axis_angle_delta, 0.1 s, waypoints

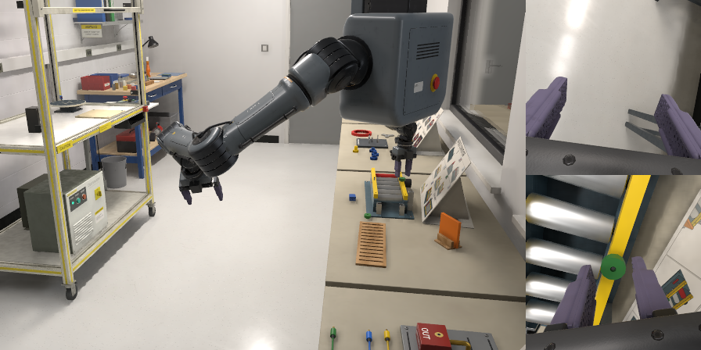R 298 -752 960, 0 0 -100, -53 -85 0, 40. L 529 214 1070, 19 -50 -85, -80 -58 16, 94. Base. Camera -636 1269 1657, 62 -72 -31, -76 -65 0

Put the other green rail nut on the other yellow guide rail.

right position: 0.0 0.1 2.9; rotation: 0.62 0.19 0.76 0.3
left position: 0.0 0.0 0.0
base: 0.0 0.0 0.0
